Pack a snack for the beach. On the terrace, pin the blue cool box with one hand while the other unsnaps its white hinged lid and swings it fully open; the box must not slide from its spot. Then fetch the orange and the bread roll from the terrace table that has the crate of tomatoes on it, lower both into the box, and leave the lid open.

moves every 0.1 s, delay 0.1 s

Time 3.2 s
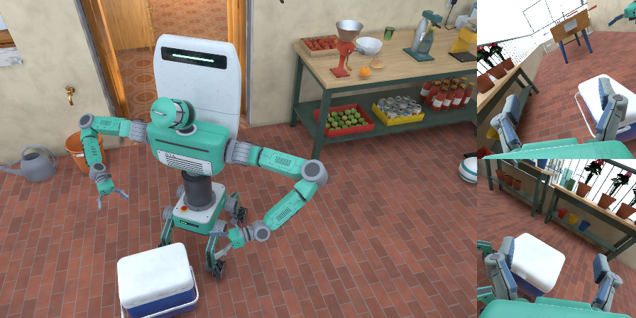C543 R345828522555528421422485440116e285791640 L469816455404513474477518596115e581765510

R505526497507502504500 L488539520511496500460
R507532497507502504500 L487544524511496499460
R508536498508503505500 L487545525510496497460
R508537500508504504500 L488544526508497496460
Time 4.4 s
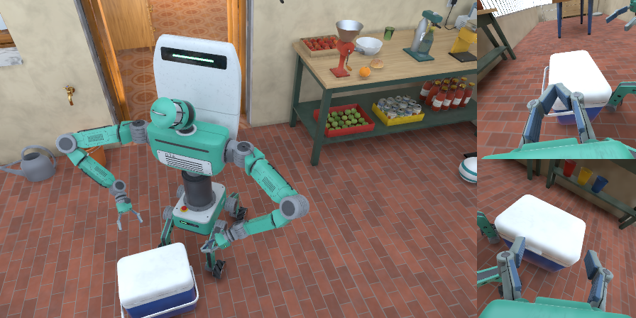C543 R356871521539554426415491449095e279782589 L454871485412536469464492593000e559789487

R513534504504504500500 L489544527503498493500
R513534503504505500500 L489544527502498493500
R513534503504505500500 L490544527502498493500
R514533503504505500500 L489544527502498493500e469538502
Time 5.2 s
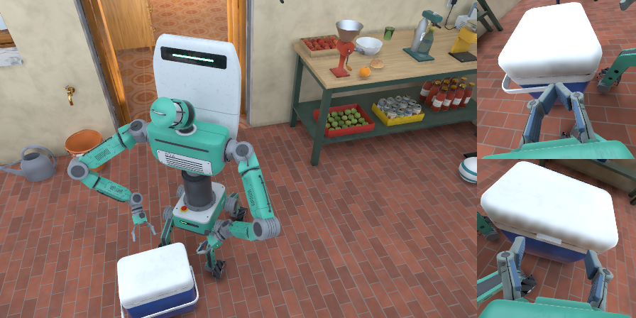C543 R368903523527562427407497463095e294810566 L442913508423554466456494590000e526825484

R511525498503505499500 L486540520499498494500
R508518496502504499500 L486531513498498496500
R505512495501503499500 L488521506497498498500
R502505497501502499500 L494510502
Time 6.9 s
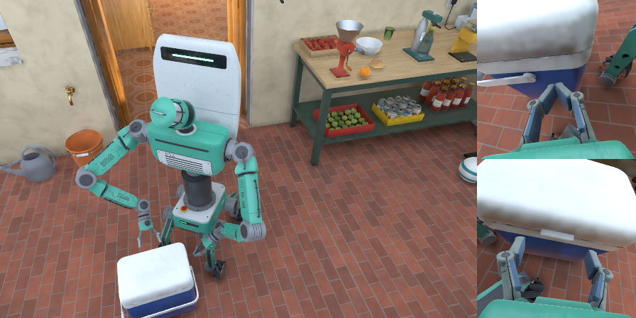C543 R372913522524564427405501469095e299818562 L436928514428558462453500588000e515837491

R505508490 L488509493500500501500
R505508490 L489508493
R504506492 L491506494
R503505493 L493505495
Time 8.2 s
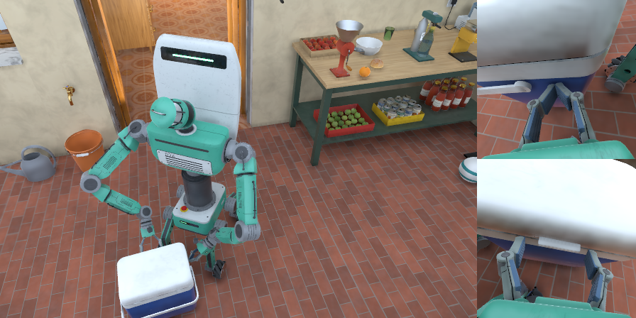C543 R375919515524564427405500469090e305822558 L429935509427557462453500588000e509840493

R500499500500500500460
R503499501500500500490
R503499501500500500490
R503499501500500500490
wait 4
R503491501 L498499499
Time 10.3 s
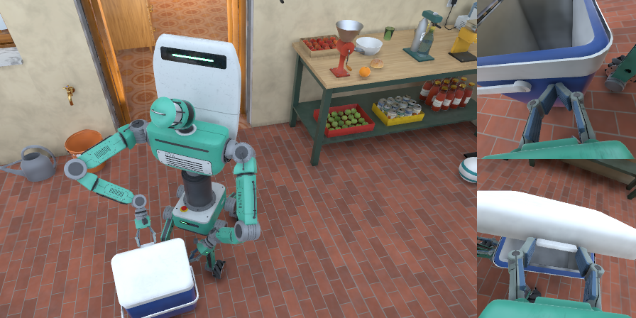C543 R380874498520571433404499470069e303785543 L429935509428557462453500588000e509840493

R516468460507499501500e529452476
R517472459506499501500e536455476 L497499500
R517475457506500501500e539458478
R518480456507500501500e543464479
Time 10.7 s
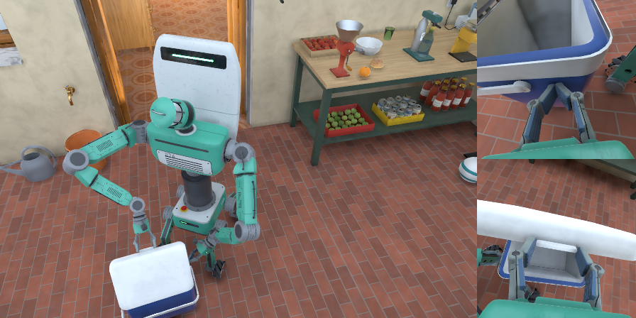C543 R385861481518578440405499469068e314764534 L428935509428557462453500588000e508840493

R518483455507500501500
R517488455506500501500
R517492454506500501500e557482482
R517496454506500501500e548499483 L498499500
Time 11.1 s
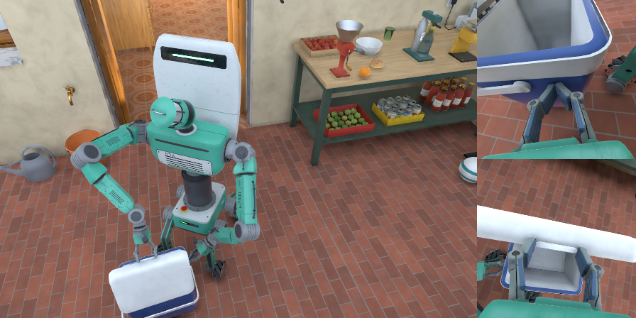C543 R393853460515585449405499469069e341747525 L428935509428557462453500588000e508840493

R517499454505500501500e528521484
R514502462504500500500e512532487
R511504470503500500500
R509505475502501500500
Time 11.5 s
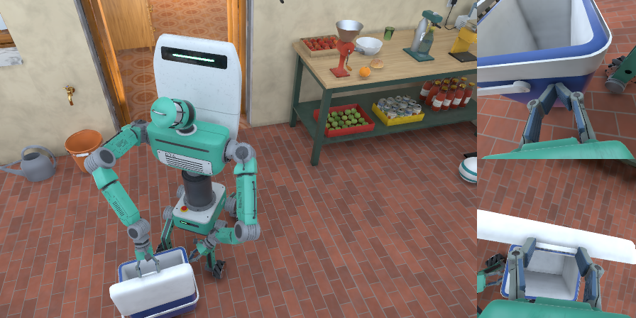C543 R398853443513589456405498469069e349754520 L428935509427557462453500588000e508840493

R508505479502501500500
R505504488
hold
R501501501
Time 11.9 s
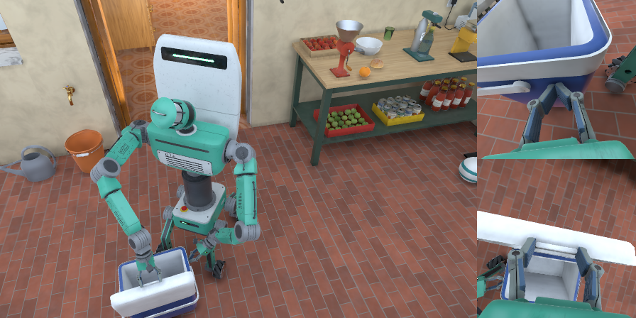C543 R401854434513591460405499468069e352764517 L428935509427557462453500588000e508840493

R501501501
R501501501500501500527
hold
hold
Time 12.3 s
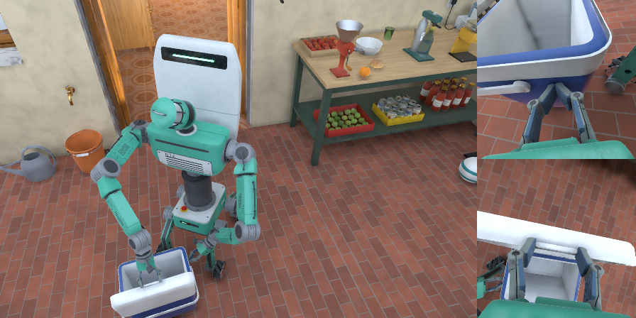C543 R402854434513591460405499468069e352764517 L428935509427557462453500588000e508840493

hold
R500499501499501500500
hold
R499497501499500500521 L499498500
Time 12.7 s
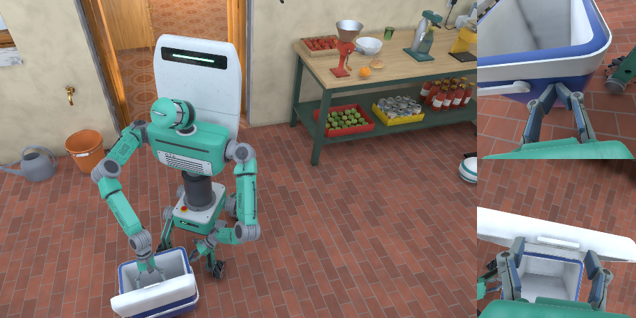C543 R402855434513591460405499469096e353764517 L428935509427557462453500588000e508840493

R499493503498498499500 L504493502504501500500
R498488505497496499500 L511486504509502501500
R497482508495495498500 L518479505514504502500
R497479510494493497500 L521473504517505502500
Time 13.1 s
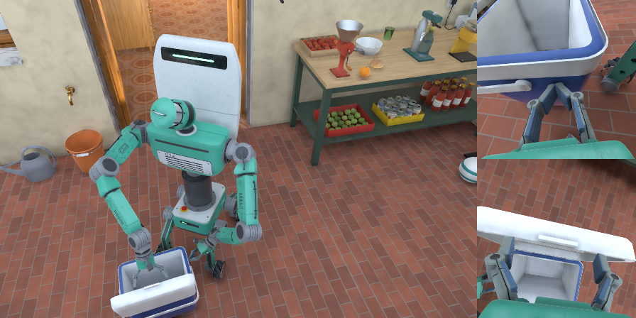C543 R401852435515589457406499465116e349759519 L431931510426559468455491589000e514834488

R495476511493492497500 L520466502518506502500e535466482
R495474512493491496500 L519461500518507503540
R494472513492492495500 L516455497517507504540
R493472514492493494500 L513450493516508504540
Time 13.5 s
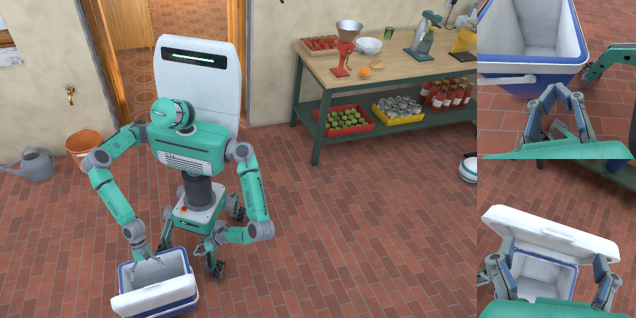C543 R400843439524584451410500456116e342752522 L439919511422562488462469587000e526823483

R492472515493493493500 L509446490513508504540
R491473515493494492500 L506446488510507504540
R491476513494496492500 L502452488507506504540e542480512
R492479512495497493500 L500459488505504504540e539493518
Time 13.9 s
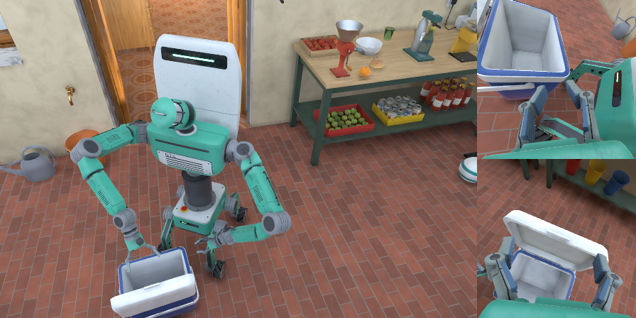C543 R396832445537575445415503447116e331744530 L444898507419557508473451583041e542806481

R491481512496498493500 L498462489503503503540e541505525
R489478514495499492500e473500518 L497457487502503502537e538506527
R486474517495500490500e465505524 L497449485501503502500
R484474520496502489500e459514528 L495446483499502503500
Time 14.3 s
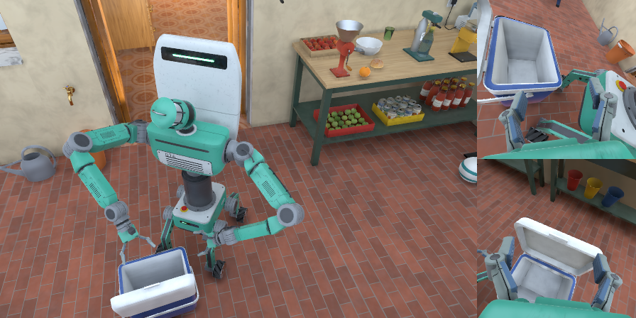C543 R392823449546566441417508444116e320743537 L444881501417553515480445581107e558804490

R483474520496504490500e461518529 L493445483
R483473520497506491500e466517529 L492445483498499502500
R483473520498507492500e470515529 L492445482497498502500
R483474520499508493500 L493446482495497501500
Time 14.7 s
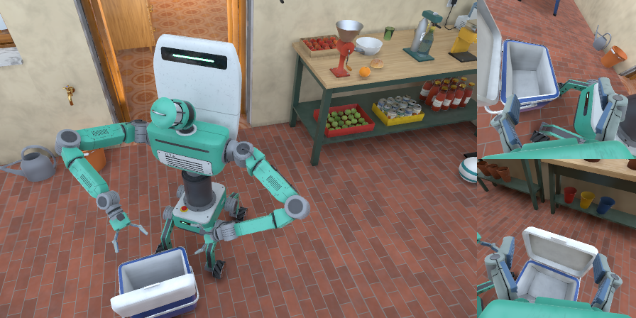C543 R383810458551555434416518449116e299751553 L442855492415551515482447583116e565791491

R483474520500509494500 L494446483495497500500e504472499
R483473521500510496500 L495446483494495500500e505476502
R485473521500510498500 L496447483493494499500e503475501
R486473521500510499500 L496446483493492499500e500472501
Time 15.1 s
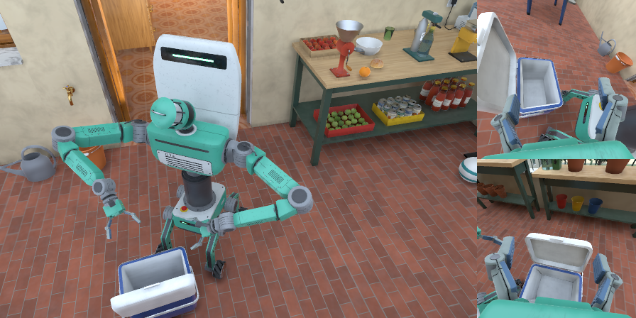C543 R377801466547551428412524460116e292753562 L440835485415552507477452585116e566782492

R486474521501511501500 L497446483493491498500e502477502
R486473522501511502500 L498445484492489497500
R487472522501511503500 L500445485491487496500
R487472522501511504500 L501446487491486496500
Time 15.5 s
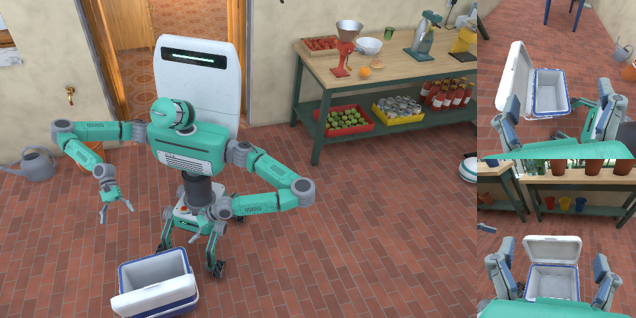C543 R370789475534552422406524475116e289750572 L439812477417555489464463586116e567771493

R489472522501510505500 L503447488491485496500
R489472522501510506500 L505449489491484495500
R490471522502510507500 L506451491491484494500
R490471522502510507500 L507454492492483494500e485472496
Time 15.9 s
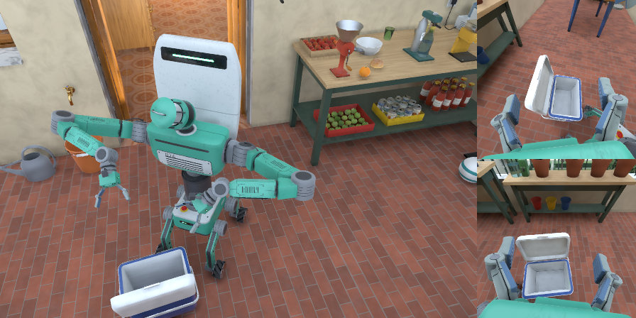C543 R365778484518554418402518490116e289742581 L441790471426557464444477580116e565760493

R491471521502510508500 L509456494493483494500
R492473520501509508500 L510459495493483494500
R493475519501508508500 L510461496493484494500
R494479516501507507500 L509467498495486495500
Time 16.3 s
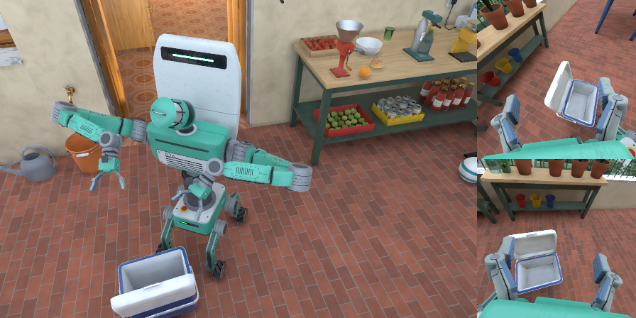C543 R360765494499557418400506505116e292731588 L445769468446558439422493563116e558743493

R496484511501505505500 L508473499496488496500
R498491506501503503500 L505484500497492497500
hold
hold
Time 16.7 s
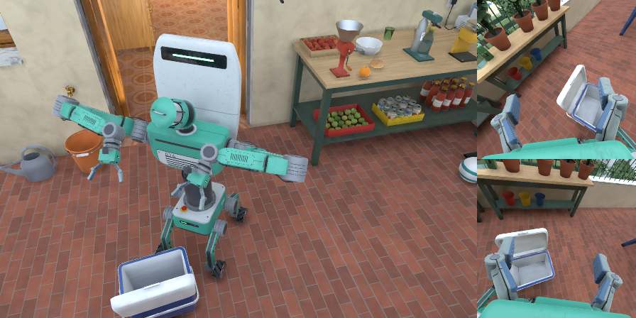C543 R358760498490557418401499512116e294728590 L448760468458557429414500551116e554737494

hold
hold
B498501498
B495504493
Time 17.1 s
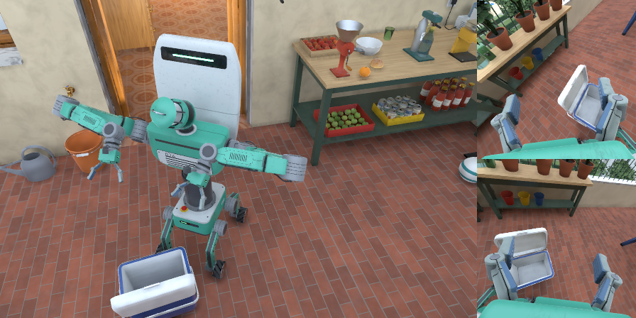C543 R358760498490557419401499512116e294728589 L448760468458557429414500551116e554737494

B491507487
B486509481
B482512475
B478514469
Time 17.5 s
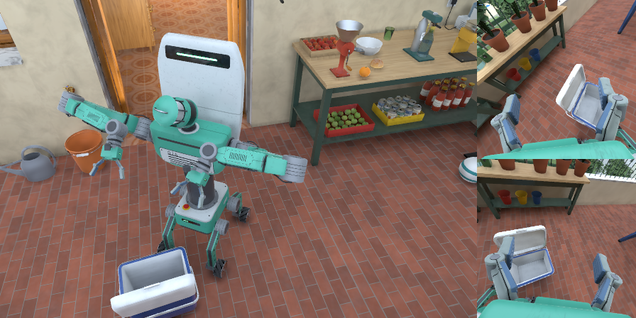C543 R359760505486557419401499516116e298728597 L447760471455557431416500555116e554737493

B474517464
R502498501 B470520459
B466523453
B463525449
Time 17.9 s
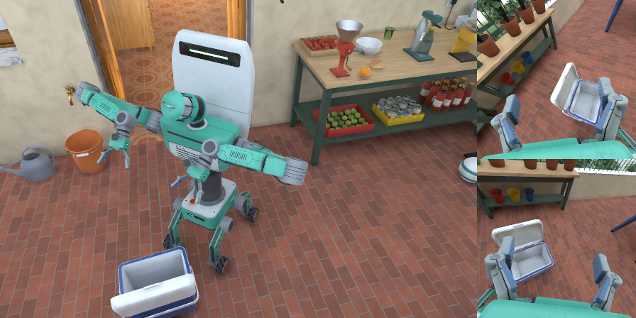C543 R361760523477557421404500527116e310727620 L444760479448557437423500564116e554737489

B461527444
B458529439
B454532435
B451534432
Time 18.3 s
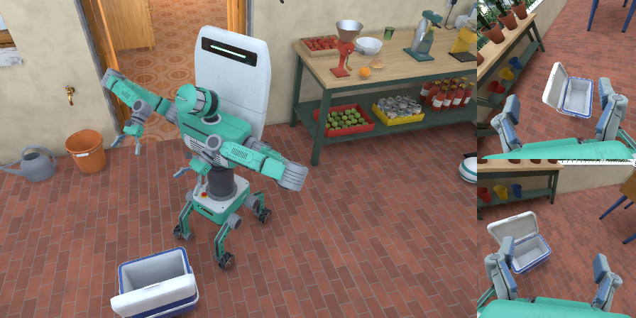C543 R368760549464557426410500544116e334727652 L443760492438557447435500576116e552737483

B450536429
B448538425
L502499499 B446539422
B444540420
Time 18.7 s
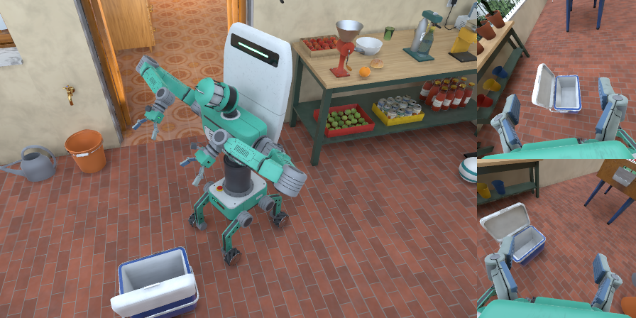C543 R385760580449557436422500562116e373727687 L445760508427557461453500588116e550737475

B442542417
B442543416
B441543415
B440543415
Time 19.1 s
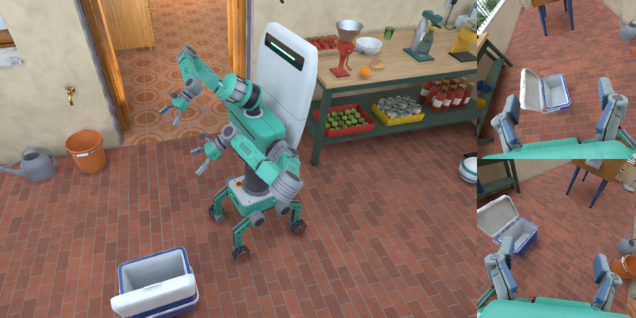C543 R411760611435557450439500580116e425727717 L451760525420557480477500597116e545737468

B440544414
B440545413
B440544413
B440544414
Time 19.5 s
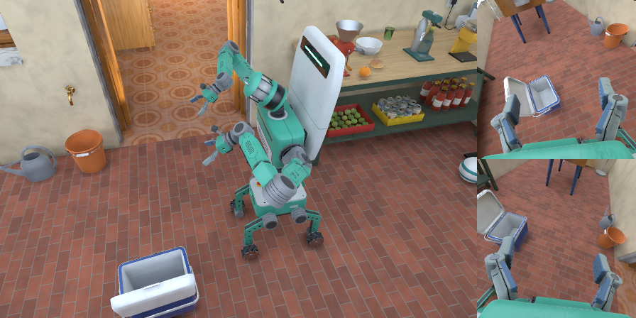C543 R444760634424557469462500592116e485727733 L462760541418557502502500600116e538737462

B441543416
B442542417
B444541418
B445540421
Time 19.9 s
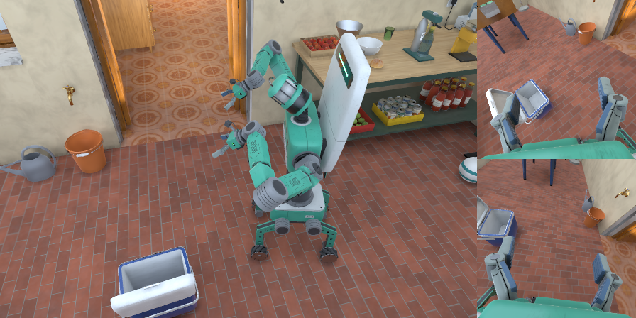C543 R487760649418557492489500599116e562727731 L478760555422557525530500595116e527737457

B447538424
B449537427
B451535431
B453533434
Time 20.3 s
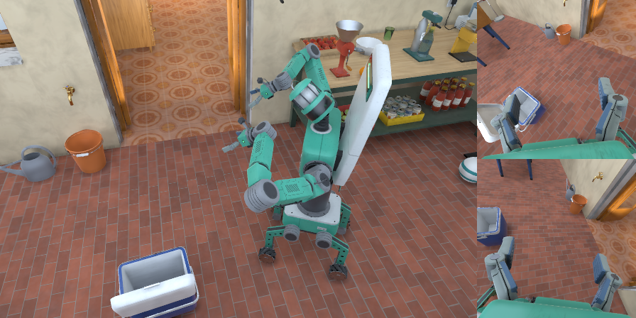C543 R518760651418557508509500600116e602727720 L491760561428557540548500588116e521737456

B456530438
B459528442
B463526446
B466524451
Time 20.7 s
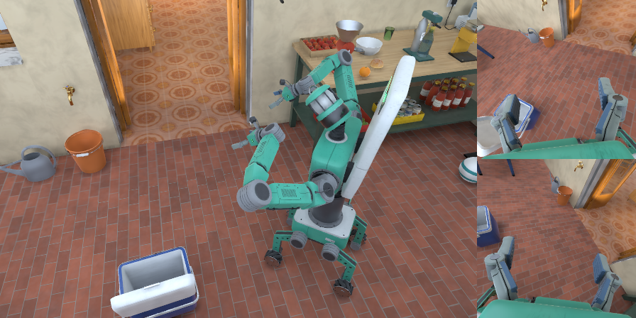C543 R550760648421557524529499596116e652728695 L505760565437557553565500576116e512737456

B469521456
B472518462
B476516467
B481513473
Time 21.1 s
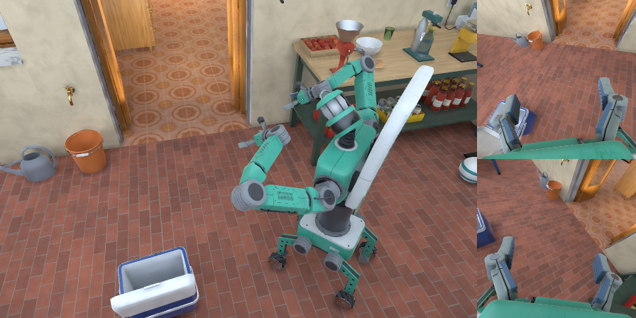C543 R567760643425557532539499592116e670728682 L513760566443557560573500569116e509737457

B485510478
B488507484
B492505490
B497502495
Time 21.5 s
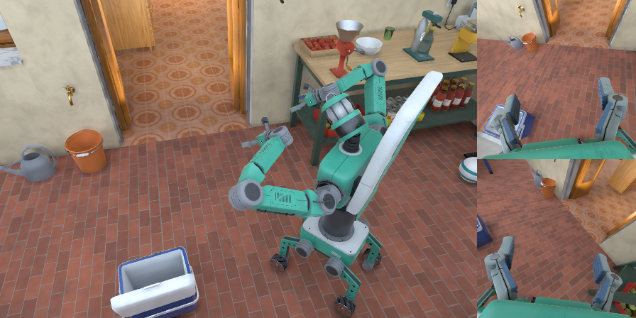C543 R576760640427557537544499590116e683728671 L517760566447557563577500564116e507737458

B500498498
B500493497
B500486495
B500480492
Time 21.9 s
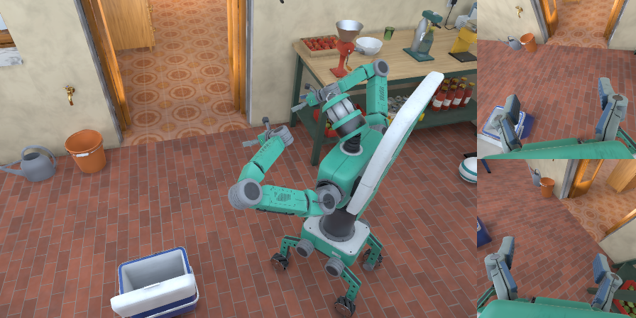C543 R578760641427557538546499589116e686728670 L518760568448557564578500563116e507737459

B500475489
B500469486
B499464484
B499459482
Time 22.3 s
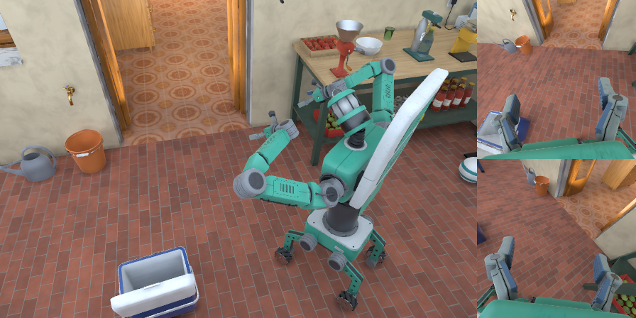C543 R589760652429557540549499587116e697728676 L527760581450557566580500560116e511736472

B499455480
B499450478
B499446476
B498441474
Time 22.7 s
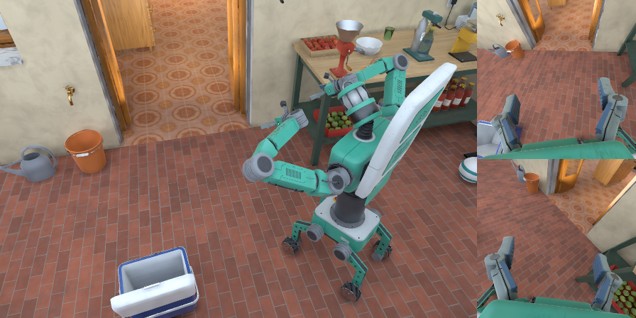C543 R610760670431557545554499584116e718728687 L544760603454557569583500555116e520736494

B498438472
B498435470
B498432469
B498430469
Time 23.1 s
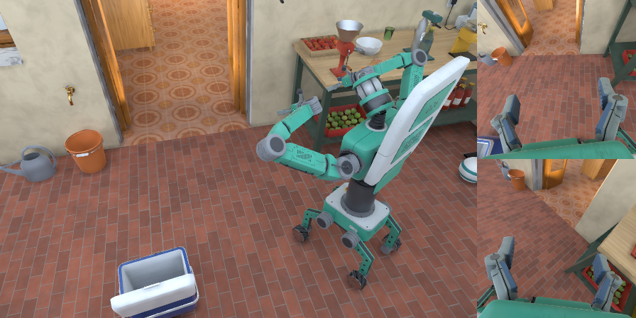C543 R640760692435557550561499579116e748728699 L568760631460557572588500548116e535736523

B497428468
B497427467
B497426467
B498425467
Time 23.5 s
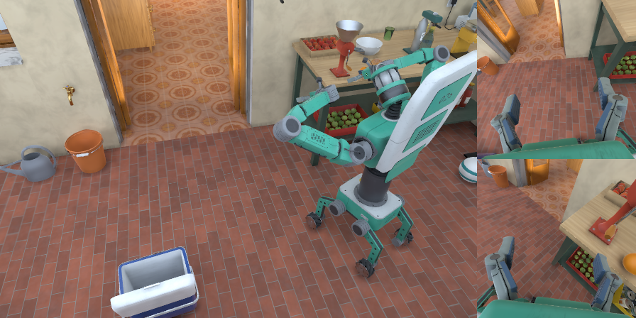C543 R676760714440557556568499573116e784728711 L599760660468557576592500539116e554736556

B498425467
B497426466
B497427467
B498428468
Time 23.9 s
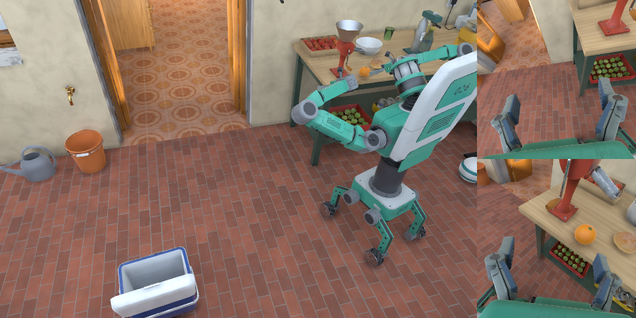C543 R720760735447557563576499565116e831728720 L637760690476557579596500529116e585737595

B498430469
B497433470
B498435471
B498438472
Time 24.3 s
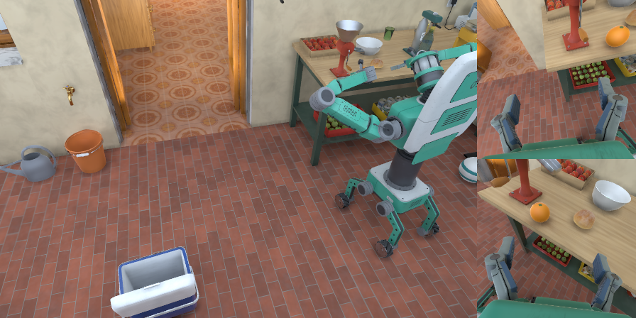C543 R753760747452557567581499559116e858728723 L667760709483557580598500521116e604737615

B498442474
B498445475
B499450477
B499454479
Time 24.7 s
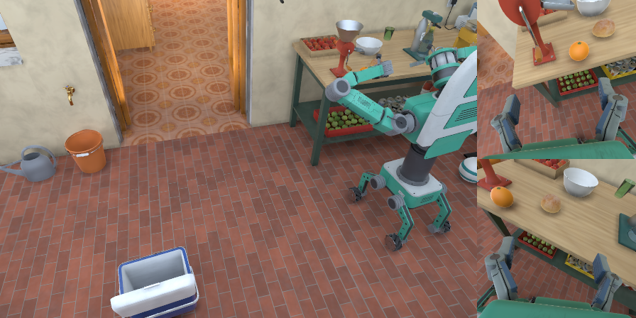C543 R786760756458557570585500552116e890728723 L697760725489557581599500513116e627737636

B499459482
B499464484
B500470486
B500475489
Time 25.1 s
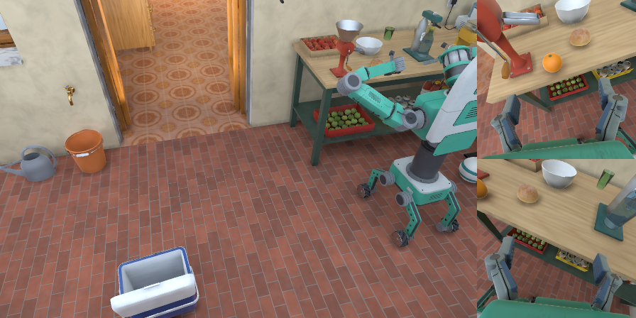C543 R809760761461557572588500547116e911727722 L718760734493557582600500508116e644737650

B500480491
B500486494
B500493497
hold
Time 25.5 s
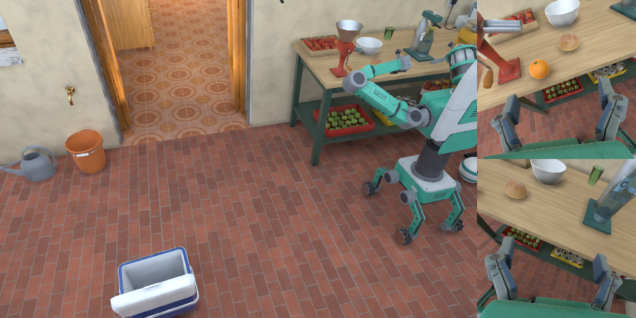C543 R819760762463557573589500545116e923727722 L728760738495557582600501506116e654737657

hold
hold
hold
hold
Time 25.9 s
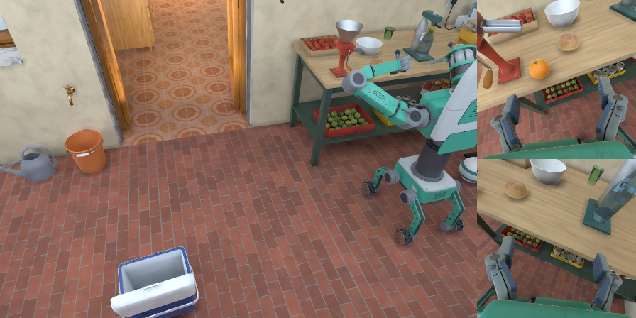C543 R818760762463557573589499545116e923727721 L727760738495557582600500505116e654737657

hold
hold
hold
R490499503500499500500 L498500501500499500488
R478499507500497500500 L497501503
